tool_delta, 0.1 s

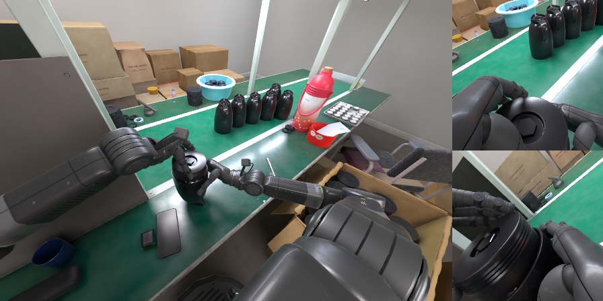R -93 444 336, -93 14 -35, -35 0 94, 96, tips 15 -30 112, 21 123 112, 4 124 114, -13 125 110, -29 120 89. L -93 369 340, 44 89 13, 16 7 -98, 96, tips 13 14 122, 21 -103 125, 4 -107 126, -13 -105 122, -28 -101 104. Camera 601, 4 68 73, 100 -6 0

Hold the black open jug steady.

Rt500500500i500500500m500500500r500500500l500501500 L501500504500500500492t499481504i499500500m500514501r502510502
